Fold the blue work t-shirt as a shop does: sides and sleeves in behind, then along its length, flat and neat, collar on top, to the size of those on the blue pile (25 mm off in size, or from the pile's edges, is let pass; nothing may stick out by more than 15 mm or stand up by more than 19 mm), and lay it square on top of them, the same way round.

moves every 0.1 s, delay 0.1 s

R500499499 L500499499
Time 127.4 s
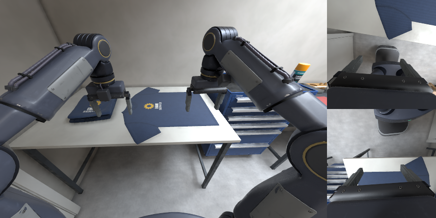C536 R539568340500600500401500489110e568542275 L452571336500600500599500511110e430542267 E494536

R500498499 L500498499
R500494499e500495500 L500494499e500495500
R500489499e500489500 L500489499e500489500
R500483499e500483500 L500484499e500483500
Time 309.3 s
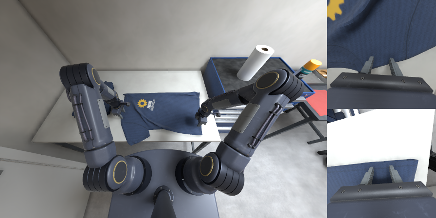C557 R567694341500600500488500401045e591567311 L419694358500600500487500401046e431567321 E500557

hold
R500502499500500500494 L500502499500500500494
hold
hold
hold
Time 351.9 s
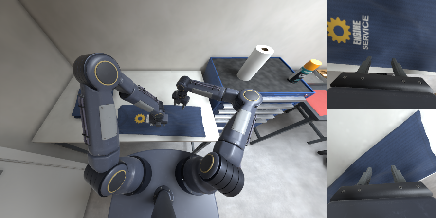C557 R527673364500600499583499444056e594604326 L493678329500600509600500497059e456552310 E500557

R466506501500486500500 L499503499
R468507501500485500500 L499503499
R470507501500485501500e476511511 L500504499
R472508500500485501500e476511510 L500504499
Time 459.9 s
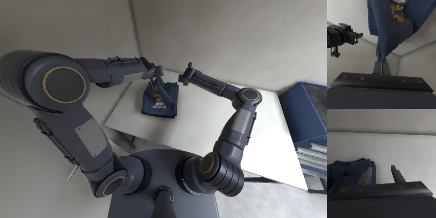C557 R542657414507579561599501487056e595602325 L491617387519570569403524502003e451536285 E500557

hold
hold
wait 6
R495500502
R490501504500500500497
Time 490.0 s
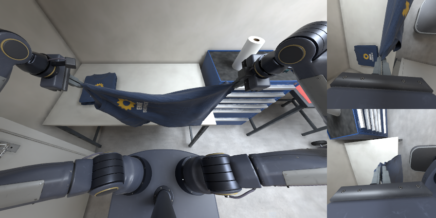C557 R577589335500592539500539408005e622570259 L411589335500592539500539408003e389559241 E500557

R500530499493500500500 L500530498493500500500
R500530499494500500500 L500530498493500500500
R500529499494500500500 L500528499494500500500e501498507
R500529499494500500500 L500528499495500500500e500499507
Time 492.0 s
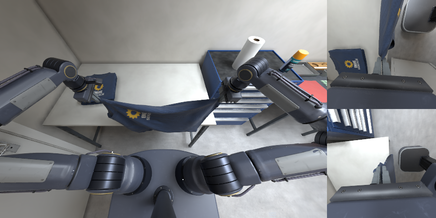C557 R577621340500598518500518402005e624575268 L412621340500598517500517402003e391554254 E500557

hold
hold
hold
hold
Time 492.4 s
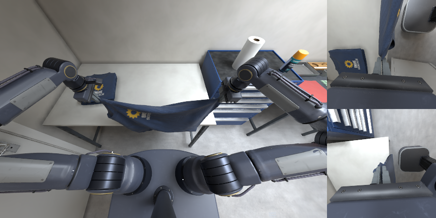C557 R577621340500598518500518402005e624575268 L412621340500598517500517402003e391554254 E500557

hold
B502500500
B510500500
B525500500
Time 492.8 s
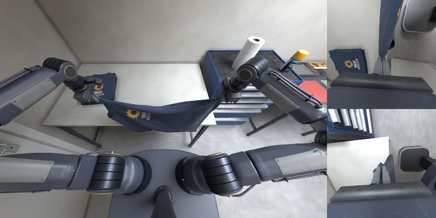C557 R577621340500598518500518402005e624575269 L412621340500598518500518402003e391554254 E500557

B541500500
B552500500
R500501503 B556500499
B551500499
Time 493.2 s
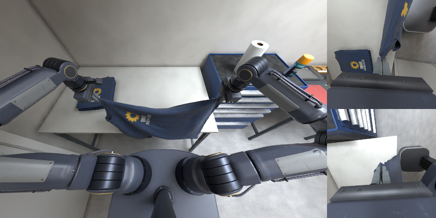C557 R577621340500598518500518402005e624575266 L412621340500598518500518402003e391554252 E500557

B541500500
B524500500
hold
hold
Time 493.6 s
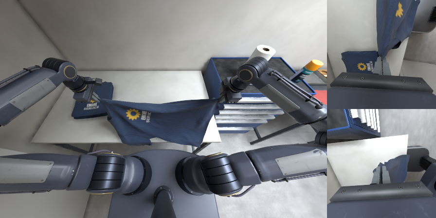C557 R577622339500598517500517402005e624575266 L412622339500599517500517401003e391554252 E500557

hold
hold
hold
hold
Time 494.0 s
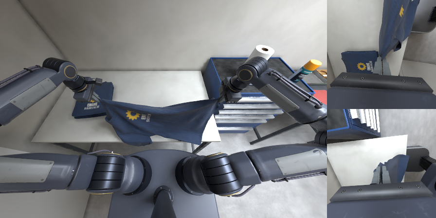C557 R577621340500598518500518402005e624575269 L412621340500598517500517402003e391554254 E500557

hold
hold
hold
hold
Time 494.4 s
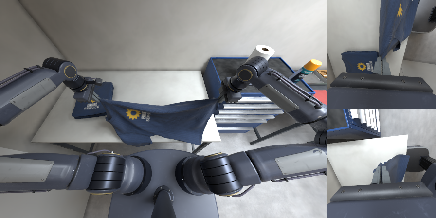C557 R577621340500598518500518402005e624575269 L412621340500598517500517402003e391554254 E500557

hold
hold
hold
hold
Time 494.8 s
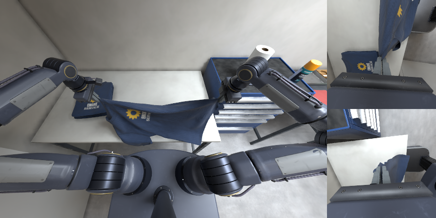C557 R577621340500598518500518402005e624575269 L412621340500598517500517402003e391554254 E500557

hold
hold
hold
hold
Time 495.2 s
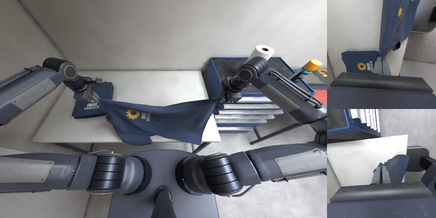C557 R577621340500598518500518402005e624575269 L412621340500598517500517402003e391554254 E500557

hold
hold
hold
hold
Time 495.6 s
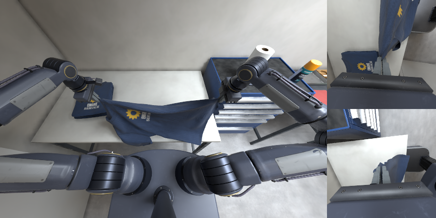C557 R577621340500598518500518402005e624575269 L412621340500598517500517402003e391554254 E500557

hold
hold
hold
hold
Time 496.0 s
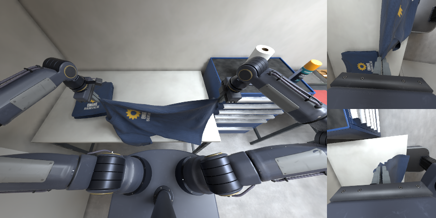C557 R577621340500598518500518402005e624575269 L412621340500598517500517402003e391554254 E500557

hold
hold
hold
hold
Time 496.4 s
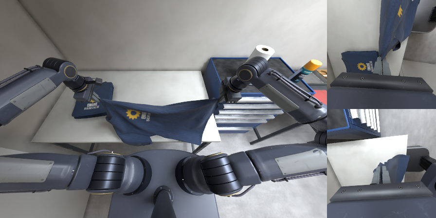C557 R577621340500598518500518402005e624575269 L412621340500598517500517402003e391554254 E500557

hold
hold
hold
hold
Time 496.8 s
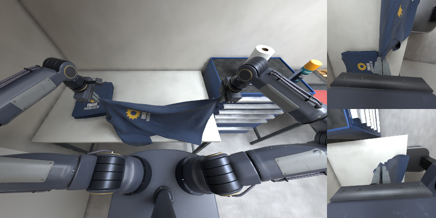C557 R577621340500598518500518402005e624575269 L412621340500598517500517402003e391554254 E500557

hold
hold
hold
hold
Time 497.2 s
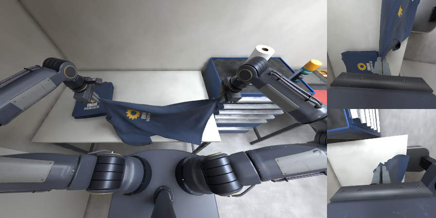C557 R577621340500598518500518402005e624575269 L412621340500598517500517402003e391554254 E500557

hold
hold
hold
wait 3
Le509491499
